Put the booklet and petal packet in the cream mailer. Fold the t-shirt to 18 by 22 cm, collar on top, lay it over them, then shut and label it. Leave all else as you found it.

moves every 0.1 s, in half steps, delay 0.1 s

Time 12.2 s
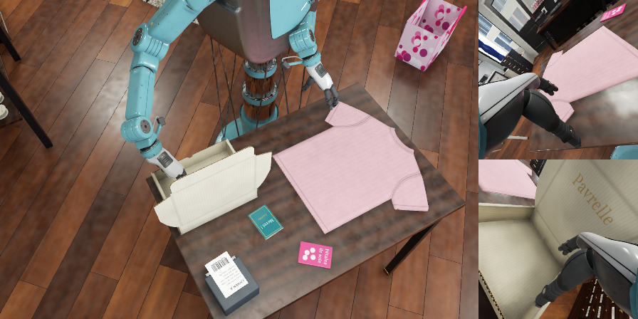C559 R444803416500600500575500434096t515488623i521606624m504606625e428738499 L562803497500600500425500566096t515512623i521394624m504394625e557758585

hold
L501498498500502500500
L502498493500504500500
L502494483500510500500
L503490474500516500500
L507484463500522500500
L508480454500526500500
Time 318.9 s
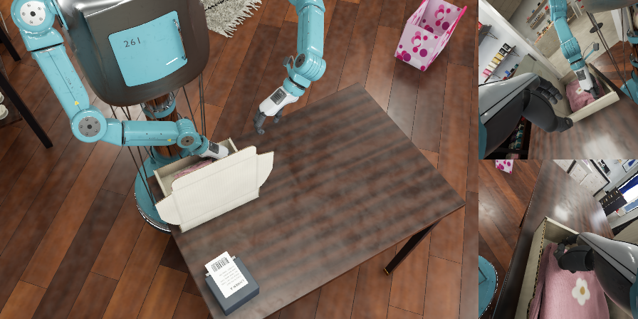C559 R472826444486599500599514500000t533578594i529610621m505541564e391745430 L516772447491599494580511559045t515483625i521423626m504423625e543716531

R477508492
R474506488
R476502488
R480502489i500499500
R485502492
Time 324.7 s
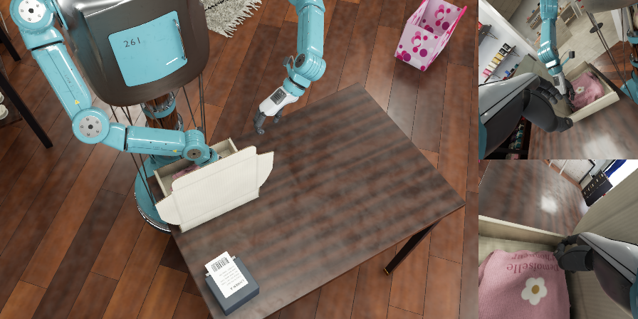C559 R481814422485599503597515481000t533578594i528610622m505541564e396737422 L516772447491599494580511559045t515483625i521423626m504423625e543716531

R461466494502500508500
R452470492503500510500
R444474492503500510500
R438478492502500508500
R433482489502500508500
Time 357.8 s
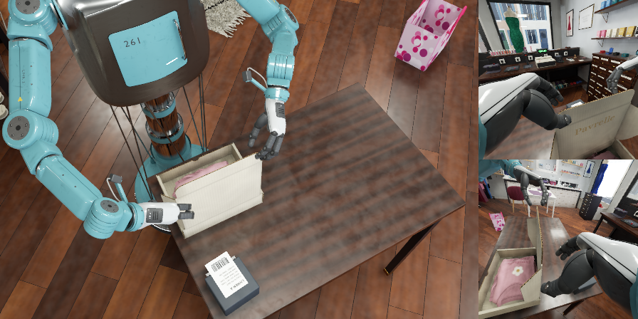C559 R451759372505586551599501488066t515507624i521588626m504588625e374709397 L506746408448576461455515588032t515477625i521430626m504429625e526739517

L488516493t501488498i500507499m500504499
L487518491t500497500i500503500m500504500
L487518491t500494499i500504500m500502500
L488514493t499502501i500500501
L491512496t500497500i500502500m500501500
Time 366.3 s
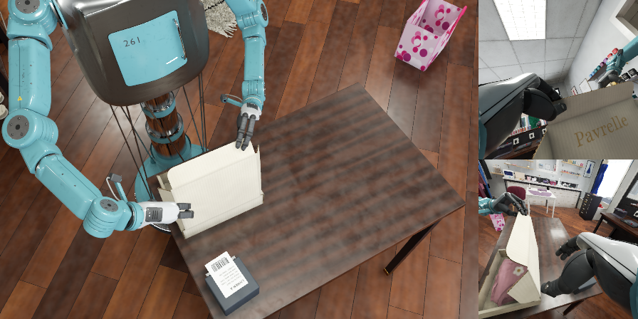C559 R451759372505586550599501488066t515507624i521588626m504588625e374709397 L495758419474535410478589541000t519453621i521442627m504444626e505751541

L501528496504500499500
L500530494501500498500
L500532494499500498500
L501534496499500496500
L501534496498500494500
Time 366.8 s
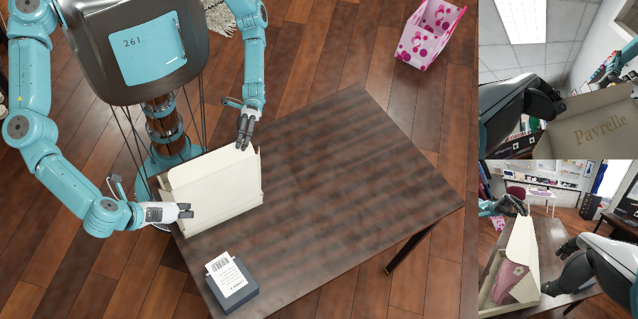C559 R451759372505586550599501488066t515507624i521588626m504588625e374709397 L495759419474531408480591536000t519453621i521442627m504443626e505752540

L500532494496500495500
L500530494497500497500
L500528494497500497500
L501528496497500497500
L501528496497500497500
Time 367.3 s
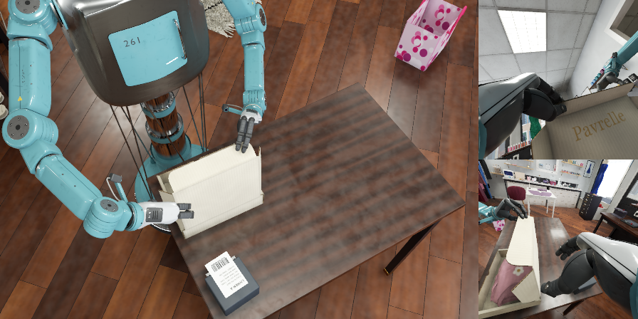C559 R451759372505586550599501488066t515507624i521588626m504588625e374709397 L495762419476524406485595528000t517455622i521443627m504442627e503753537

L501526496497500497500t502474486i498524488
L502522493499500496500
L502520493
L501518496t503473485i497522490
L499516498504500501500
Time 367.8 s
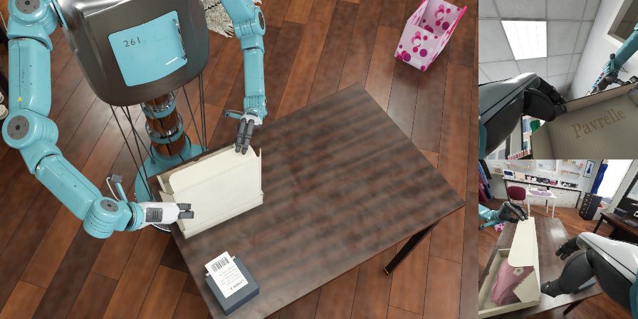C559 R451759372505586550599501488066t515507624i521588626m504588625e374709397 L495764419477519405488597523000t517456623i522445626m504442627e503753534

hold
L501514496
Lt504472485
L501516496
L501518496504500499500
L501520496499500498500
L500522494497500497500
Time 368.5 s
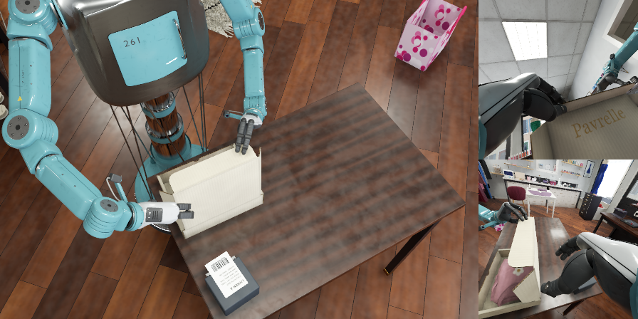C559 R451759372505586550599501488066t515507624i521588626m504588625e374709397 L495764419477518404488597521000t517456623i523444626m504441627e502754534

L502524493497500497500
L502526493497500497500t505471484m501517492
L502526493496502495500
L500526494496502495500
L500526494497500497500
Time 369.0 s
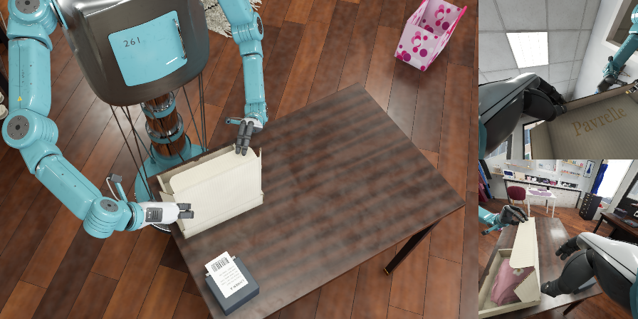C559 R451759372505586550599501488066t515507624i521588626m504588625e374709397 L496766418478511403493599513000t518456623i523444626m505440627e501754529

L500526494499500496500
L500524494501502498500
L500522494504502499500
hold
L499518496506500500500
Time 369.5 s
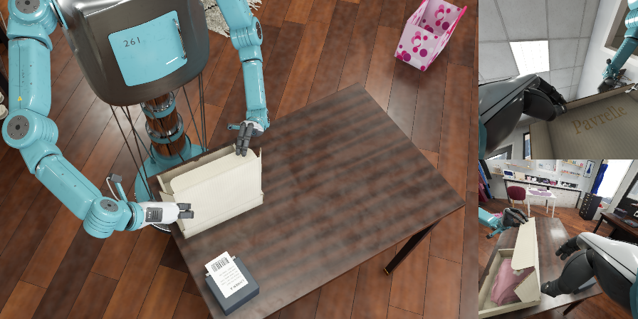C559 R451759372505586550599501488066t515507624i521588626m504588625e374709397 L496768418478504403496600505000t517456623i523444626m505439627e500755524

L499518496t506471483m500520491
hold
hold
L500516494511502501500
hold
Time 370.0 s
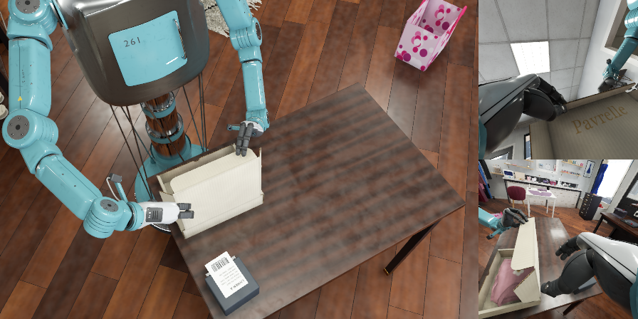C559 R451759372505586550599501488066t515507624i521588626m504588625e374709397 L496768418479504402496600504000t518456623i523444626m506439627e500755524

L499512496513502503500
L498510499516502504500t505477488i497517493m499514494
L498506499518502505500t502492497i499506498m499505498
L499504498519502507500t500501500i500499500m500499500
L499498498522502511500t500501500i500499500m501499500
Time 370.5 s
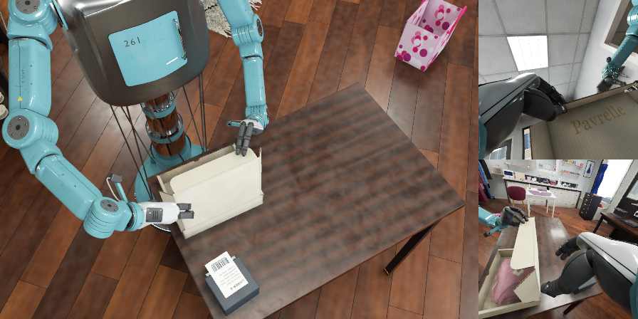C559 R451759372505586550599501488066t515507624i521588626m504588625e374709397 L496767418478510403494599512001t518457623i523443627m505439627e501754528

L499490496524502510500i500501500m501500500
L499484496524502512500i500501500m500501500
L501480498526502514500t500503500i500499499m500499500
L503476497526504514500t499510501i500489500m500494499
L503474497526504514500t499505501i499498498m499500498
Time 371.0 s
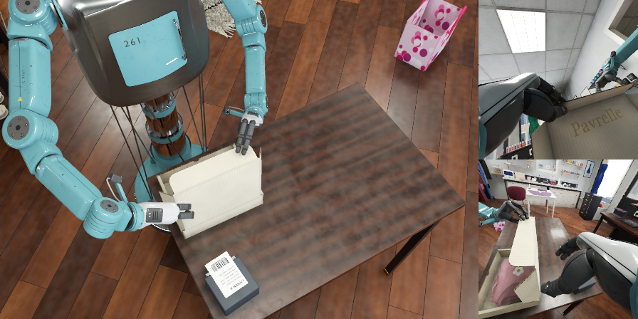C559 R451759372505586551599501488066t515507624i521588626m504588625e374709397 L496763418474527407484593532006t517459623i524440627m506436628e504753536

L505472496525506514500t499509501i499495497m499497498
L508472500524506512500t499505501i498500497m499501499
L519474507524510506500t499510500i498494498m499494499
L528474513522516498500t499505500i499499501m499498500
L538476519521518494500t499509500i500495501m500493500
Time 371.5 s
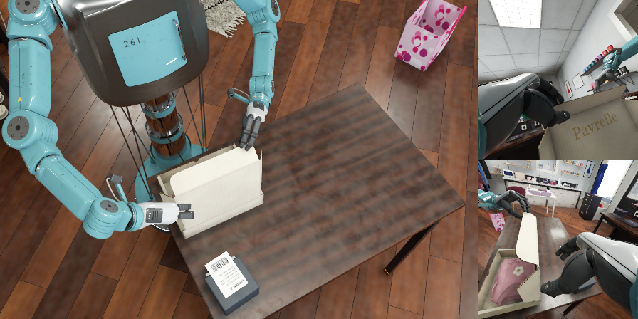C559 R451759372505586551599501488066t515507624i521588626m504588625e374709397 L498757419465545418479582553023t516471624i521432624m504432625e514747541

L543480521521518494500t499505500i500498501m500497500
L537484521522518496500t500509500i500493500m500492500
L531488514524518496500t500503500i500498500m500498500
L527492507523518494500t500507500i500494500m500494500
L527494501521518494500t500503500i500498500m500498500
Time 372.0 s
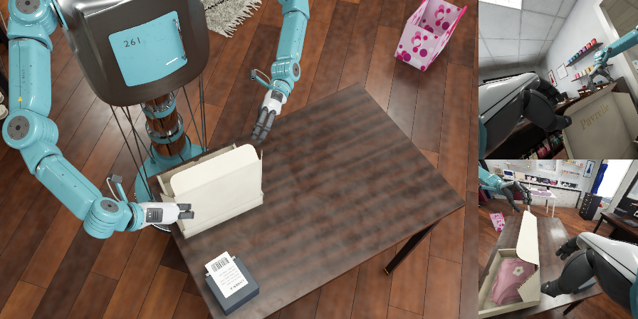C559 R451759372505586550599501488066t515507624i521588626m504588625e374709397 L507753424455562435493570571038t515479624i521427625m504425625e537724540

L528496497522518496500t500508500i500492500m500493500
L527496493524518496500t500502500i500498500m500499500
L525496491523518494500t500506500i500494500m500495500
L524496487523518494500t500502500i500498500m500499500
L522496484523518494500t500506500i500495500m500496500
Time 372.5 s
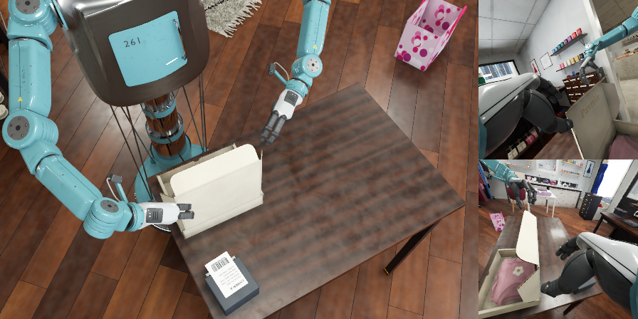C559 R451759372505586550599501488066t515507624i521588626m504588625e374709397 L514753424450575456509555583051t515486624i521420625m504419625e548703530

L520496482523516494500t500502500i500498500m500499500
L516498481523516494500t500504500i500496500m500496500
L511500478524518496500t500502500i500498500m500498500
L510500476524518496500t500503500i500497500m500497500
L508500477523518494500
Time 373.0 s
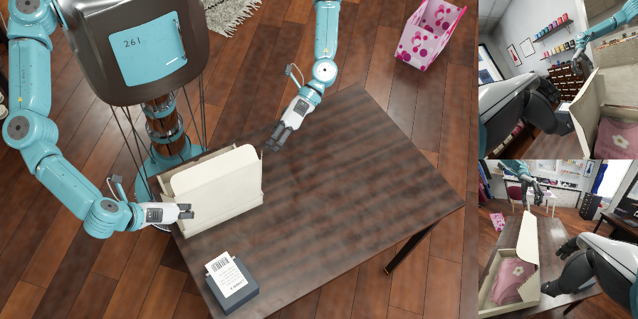C559 R451759372505586550599501488066t515507624i521588626m504588625e374709397 L518753420448583481525535590060t515491624i521416625m504415625e550691514

L508502475523518494500t500502500m500498500
L508506475523516494500i500498500
L508508475521516494500
L505508474519516495500t500501500m500499500
L502510477519514495500
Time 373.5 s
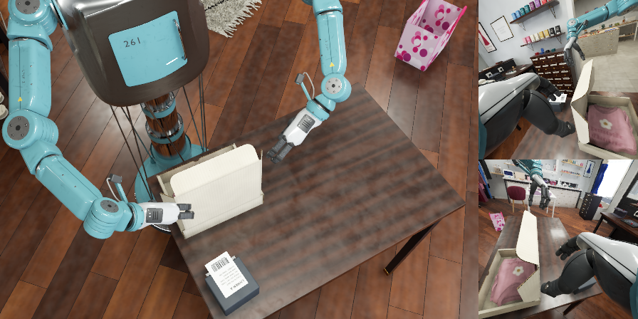C559 R451759372505586550599501488066t515507624i521588626m504588625e374709397 L520754414452587507540515590064t515493624i522413625m504413625e545686496

L498512478517512495500
L492516477514510496500
L483518476510508497500
L481518476508506498500
L482516480506506498500
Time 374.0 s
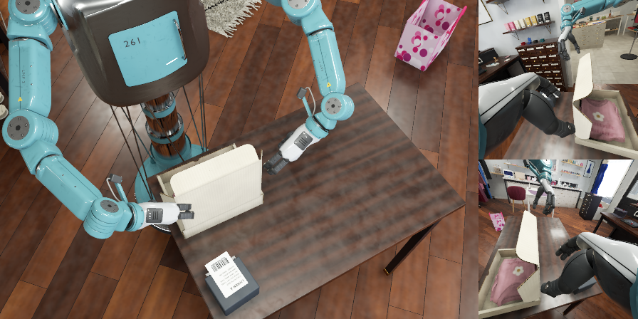C559 R451759372505586550599501488066t515507624i521588626m504588625e374709397 L518758409455587523549502587065t515493624i522413625m504413625e536689480

L488512487
L492508492502502499500
hold
hold
hold
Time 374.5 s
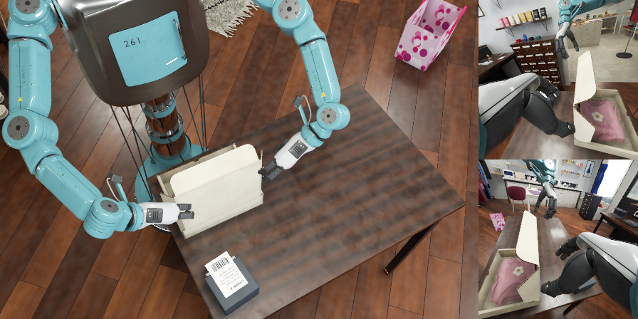C559 R451759372505586551599501488066t515507624i521588626m504588625e374709397 L516760406457586526551500586065t515493624i522413625m504413625e530693475

R500502500
R499504502 L500502500
R499506502 L499506502
R497508505 L497508503499498498500
R498510507499502498500 L497512505
R496512509e484502500 L495512505
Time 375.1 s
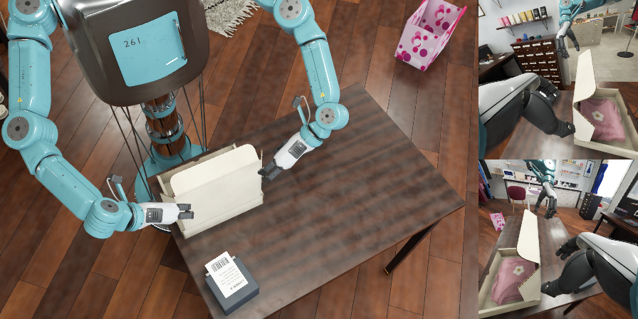C559 R451760373505586550599501488066t515507624i521588626m504588625e374710398 L516761407457587525551500586065t515493624i522413625m504413625e531693475

R497516511 L493516506498498501500
R497518511498502499500 L492518508498496501500
R498522515 L492522508
R498522515 L490522509499498498500
R498524515499502498500 L489524507498496499500
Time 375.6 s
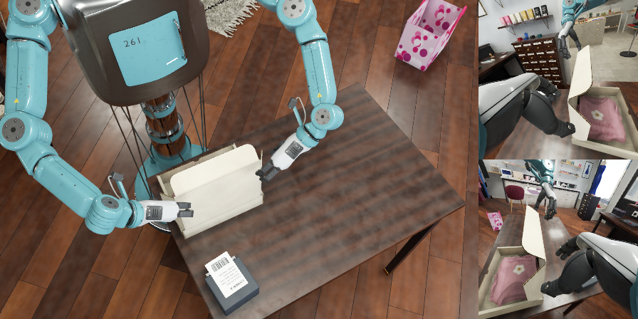C559 R450765376507587549599500487066t515507624i521588626m504588625e370712398 L514766409457587524549500587065t515493624i522413625m504413625e533694478

R497524513 L489524507
R500526515498502501500 L489526507
R500526515498502501500 L489526507
R502528514 L489526507
R501526512 L487522506
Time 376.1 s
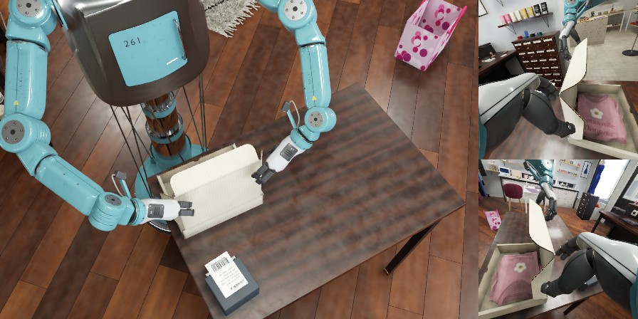C559 R450772380508587548599499485066t515507624i521588626m504588625e367715400 L511773411457587522547501588065t515493624i522413625m504413625e534696479

R504520515499502498500 L485514506498496501500
R505512517499506498500 L484506509498490501500t500501500m500499500
R503504520499512496500 L482502511496486501500
R502502522498514494500t500499500 L478502512494484502500t501501500
R503502526496512495500 L476502511492488500500
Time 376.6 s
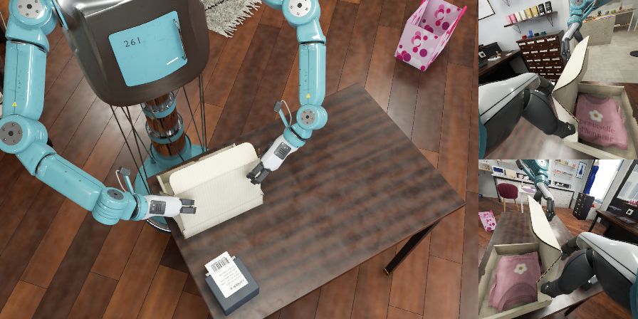C559 R451775384513587547598497479067t515506624i521588626m504588625e364718402 L507776412455588517541503591067t514494624i522413625m504412625e536696483

R505502528496510493500 L476502513492492500500i500499500
R505502528494508491500 L476504513489496499500
R503504528494504491500t501500500i500501500m500501500e474500505 L477504515489498499500t502500500m500499500
R500506529492502492500 L478506518487500499500
R498506530491500490500 L479506520487500499500t502499500
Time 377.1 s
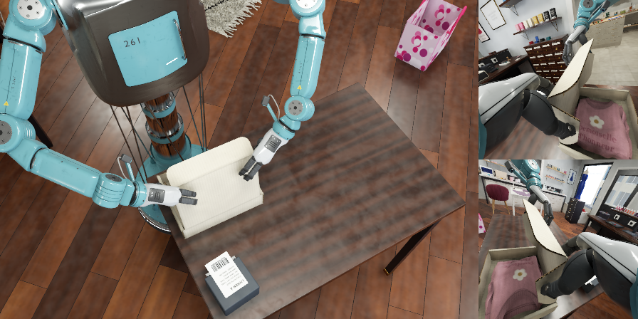C559 R452776391522589541596489473069t514504624i521588626m504588625e355719403 L501776416455589507536511593069t514496624i522412625m504412625e541695490

R496508530491500490500 L481508522487500499500
R495508528491500490500t502502501 L481508522487500499500t503498500i500499500
R493510529491498490500 L483510521487502497500
R491512527491498490500 L485510521485502498500
R492510523489498491500 L487512522487502497500
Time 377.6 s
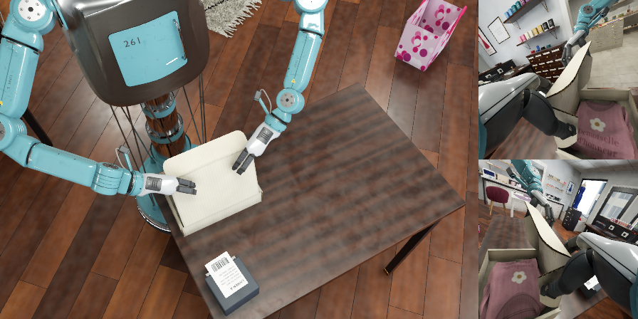C559 R451778398529590534594479475070t514503625i521589626m504589625e349721406 L496778421457590496537521590070t515496624i522411625m504411625e544699498

R492510523490498492500t502501500 L487512522489502497500
R493510519492498492500t501506500i500496500m500498500 L490510517489502499500t501498501
R494510516494498493500t501511500i500493500m500496500 L492508515491502498500
R495508514495498495500t501514500i500491500m500495500 L492508510493502498500i499500501
R494506510495500497500t500509500i500494500m500498500 L494508508494500500500
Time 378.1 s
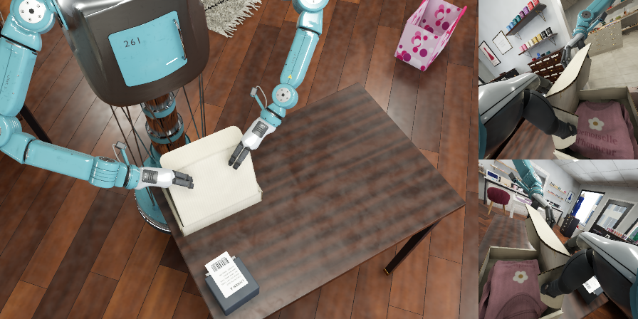C559 R449781403535590527593470479065t515507625i521587625m504586625e344723409 L494781425459590489539529587070t516497625i521411625m504411625e545704505

R495506505497500497500i500494500m500497500 L497506505496500499500t501497500
R497504505t499501500i500496500 L497502505t500498500m500501500
Rt499500500m500499500 L498500501t500493500i500504500m500503500
Rt499499500i500497500 Lt500487500i500508500m500505500
Rt500499500i500498500m500501500 Lt500483500i500510500m500505500
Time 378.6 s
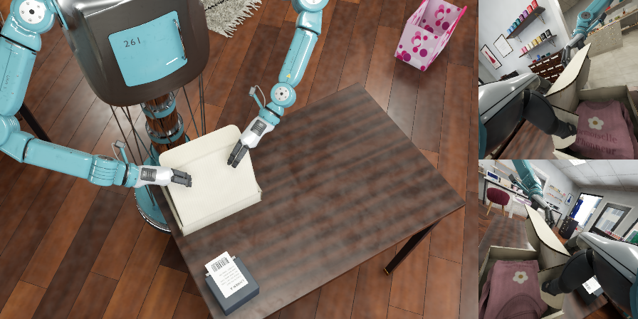C559 R448781404537590525593468479061t515509625i521586625m504583625e342724411 L493782426459590486540531586068t516495625i520411626m504413625e545706507

Lt500489500i500506500m500502500
R500502500m500501500 Li501506500m500503500
Lt500498499m500503499
Rt500501500i500498500 Lt500500499i501504500m500502500
R501502502498500501500t500501500i500499500 Li500503500
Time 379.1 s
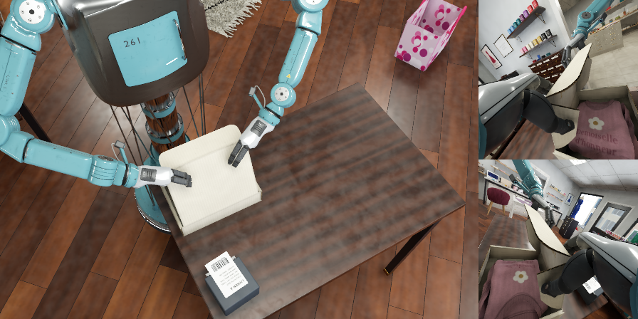C559 R448781404536590525593468479064t514506625i521586625m504584625e342724410 L493782426459590486540531586057t516488625i521415626m504418625e545706507

R501502504496500499500t500501500 L497502503498500501500t499500500i500502499
R499504504496500499500t501500500i500501500 L495502505496502501500t500499500m500499500
R498508509493500498500t500499500i500502500m500501500 L494504510494502500500i500501500
R497510511491500496500t500498500i500503500m500503500 L493508512491500496500t501499500
R494512516488500495500 L490512517486500494500t500499500
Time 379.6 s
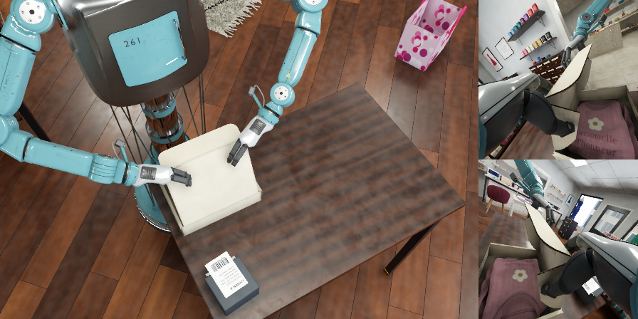C559 R448783405537590521592467481067t514504624i521588625m504584625e342724411 L492782427459590484540534585061t515492624i521415625m504418625e545708509

R491514521485500492500 L487514520484500494500t499500500i500499500
R489516522483500490500 L487518522483500492500t500501500m500499500
R487516522483500490500 L487518522483500490500
R490518524483500492500t501501501 L487520522481500491500t501501500i500498500m500498500
R490520524483500492500t502501501 L487522522481500493500t501503500i500495500m500496500
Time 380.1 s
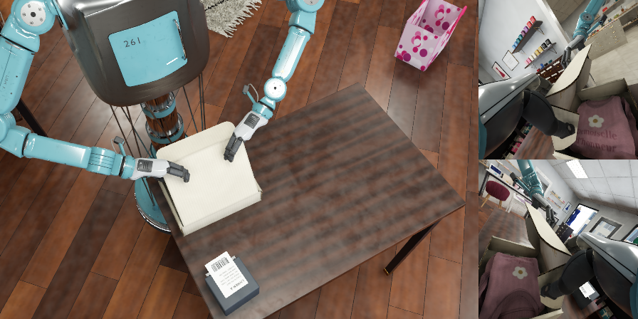C559 R445786410543590509590458487071t513502624i521590625m504587625e337726415 L490786432466589470543543580064t514494624i520413625m504417625e543716519

R490522524481500491500 L487522522481500493500t502503500i501494500m500494500
R491522521481500491500t503503500 L489522520481500491500i501496500
R491524519483500490500i500496500m500498500 L489524520481500491500t502501501i501499500m500496500
R491524519483500490500t502509500i500492500m500496499 L491524519481500493500t502500501i500502500
R491526519483500490500t501513500i500490500m500495499 L490524517481500493500t502499501
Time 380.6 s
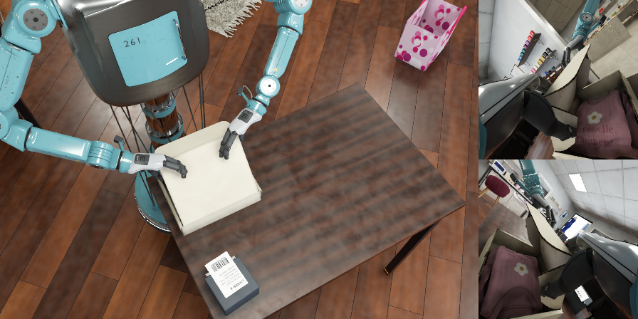C559 R443792415551586494586449495070t514503625i521589625m504586625e333733425 L487792437473586456547552571075t514499624i521408625m504410625e536728532

R493526519481500491500t501508501i500494501m500498500 L490526517483498490500
R492528517481500493500t500506500i501493500m500497500 L492526517483498490500m500501500
R492528515481500493500t500502500i501495500 L492526515481500491500t501492500i500504500m500503500
R492528515481500493500t500501500i500499500m500499500 L491528513481500493500t501485501i500508501m500505500
R494530514483500492500t500499500i500501500m500502500 L493528512481500493500
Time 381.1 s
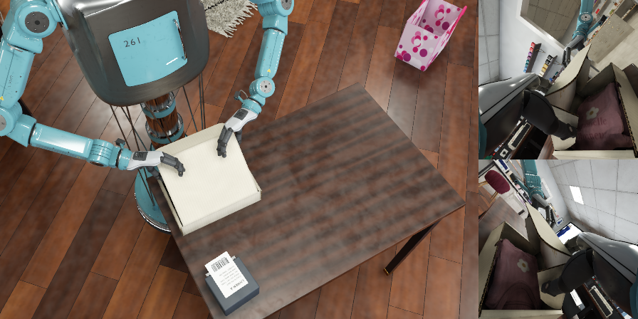C559 R441797418557580482582442503061t515507625i521586625m504581625e332738432 L486797441479580443551558563073t515499625i521410625m504411625e524739542

R492528510483500492500t500499500i500502500m500503500 L492526510483500492500t500493500i500504500m500501500
R494526510483500492500t500498500i500502500m500504500 L494524510485498492500t499498500m500501500
R498522507486500494500t501498500i500502500m500504500 L496522507488498493500t499501499
R500518506491500496500i500502500 L498518507490500494500
R499512504493500498500t501499500 L499512504493500496500i500502500
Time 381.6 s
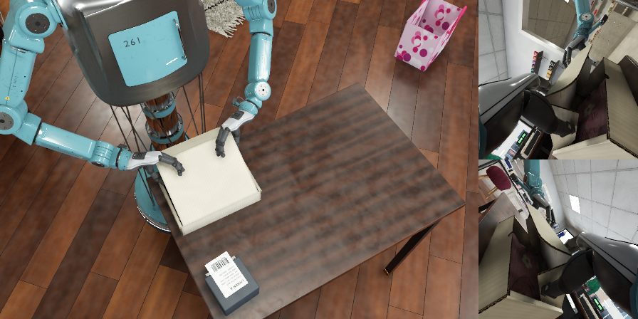C559 R440804421563572470577437512069t514503625i521590625m504586625e333742437 L484804443485571431555564554065t515494625i521413626m504415625e511746547

L499508502t501499500i500501500
R501502502498500499500t502501500 Lt501499500
hold
L498500501500500500500t501500500i500501500
Rt503502501
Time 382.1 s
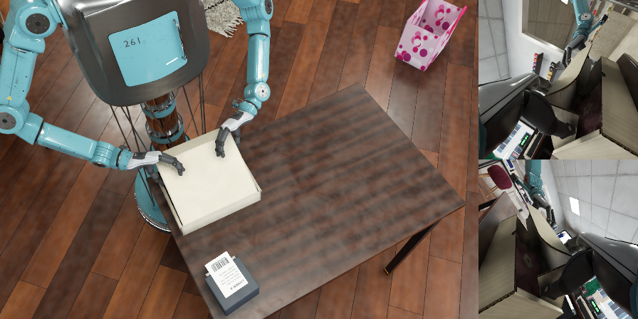C559 R440805421564570468576437514072t513501624i521591625m504586625e334743438 L484805444486570430556564552067t514495624i521413625m504415625e509748547

Rt503503501 Lm500499500
R499500498502500499500 L500502500
R497498497504500499500 L502502501
R493496496 L505502503
R488496495t502503500 L507502502
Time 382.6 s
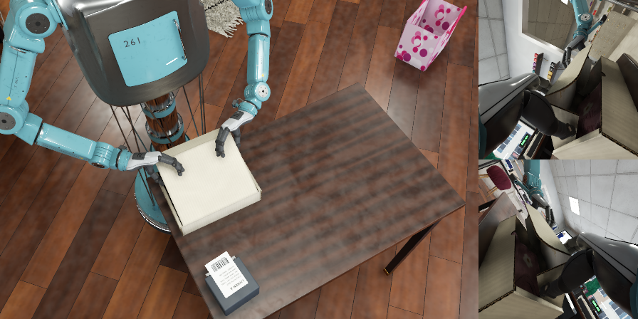C559 R439805421564570469576437513071t515502625i521591625m504586625e334742437 L484805444486570430556564552068t514496624i521412625m504414625e509748547

R486494494 L507504502i500501500
R486490494t501500500i500499500m500500501 L507504504
R490486494503504503500t501501500m500504501 L507502504
R495480497508508506500t499500500 L507502504
R500472500511510509500 L505502503
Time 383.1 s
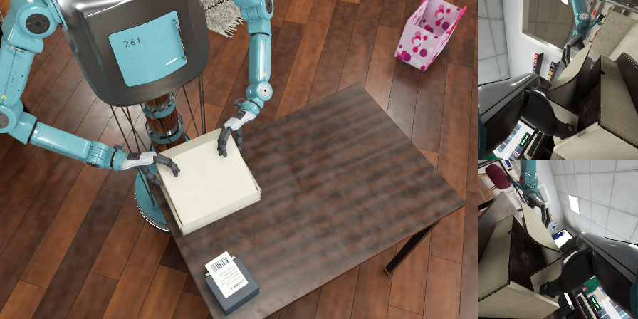C559 R436803419562572469577438511070t516504625i521590625m504588625e331740437 L486806445486570430556564552068t514496624i521411625m504414625e509747548

R501466502511512511500m500501500 L504504501
R502464501511512511500t500501500i500498500m500498500
R502466501511512511500t500506500i500494500m500496499
R503468503511510511500t500499500i500499500m500499500
R502472506511512511500t500505500i500496500m500498500
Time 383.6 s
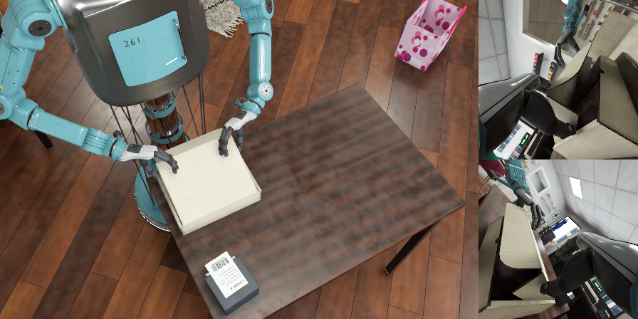C559 R436794420551581471584445496065t515507625i521587625m504587625e327743451 L487806445486570430556564552068t515495624i521410625m504414625e509747548

R504474507511512511500t500498499i501502500m500501500 L500500500
R507476511512512513500e545530587
R511480511512512513500m500501500e553526579
R512484513512512513500i500501500e553522566
R512488515511512511500
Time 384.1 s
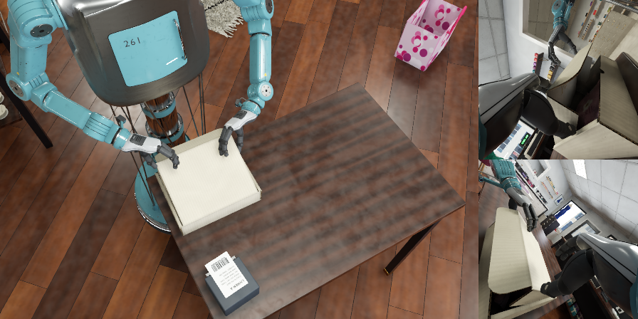C559 R437788423539589476588456482068t515505624i521588625m504588625e335751473 L487806445486570430556564552068t515495624i521411625m504414625e509747548

R513494519511512511500t500501500
R516498522511512511500e543510536
R520500528511510509500i500499500m500499500e533506524
R523500531509510510500e530504519
R525500532509510510500e532504518
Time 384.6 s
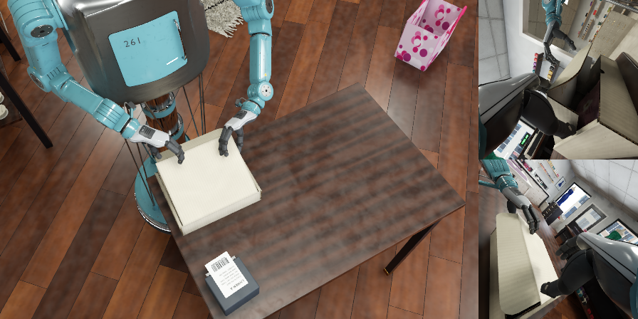C559 R441787429528594482589468469067t515506624i521588625m504588625e347754484 L487806445486570430556564552068t515495624i521411625m504414625e509747548

R527500532511510509500e535506515
R529502531511508509500t500501500m500499500e536506511
R528504528511508509500e535506505
R529506521509510510500i500499500e534506497
R530510519509510510500e530508490
